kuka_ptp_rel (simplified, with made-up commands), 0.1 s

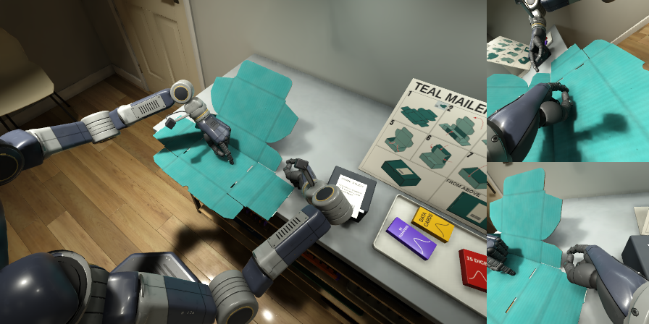R joints 37 56 -29 58 71 -86 3, 608 -240 859, -21 69 -69, 98 17 -12, 0, tips 33 78 95, 29 110 121, 6 40 64, -10 37 59, -22 37 55. L joints 16 63 -54 63 78 -77 -47, 566 -2 826, 1 -7 -100, -15 99 -7, 0, tips 33 -78 94, 29 -110 121, 6 -40 64, -10 -38 58, -22 -37 55. Torso joints 460. Base. Camera 234 -447 1505, 42 42 -80, 68 -74 -3

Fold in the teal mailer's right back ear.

R: PTP_REL {A1 -0.03, A2 0.04, A3 0.01, A4 -0.10, A5 0.01, A6 0.01, A7 -0.03}
L: PTP_REL {A1 -0.04, A2 -0.02, A3 0.01, A4 -0.14, A5 0.00, A6 0.05, A7 -0.12}
